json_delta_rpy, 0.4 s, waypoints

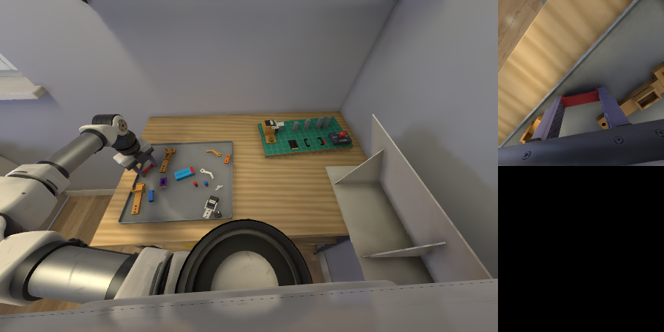R 646 380 19, 0 0 -100, 83 -56 0, 50. Base. Head -3 54. Camera 243 -4 570, 58 -3 -81, -6 -100 0

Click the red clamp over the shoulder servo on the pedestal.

{"arm": {"position": {"x": 1.8, "y": -4.1, "z": 19.1}, "grip": 0.37}}
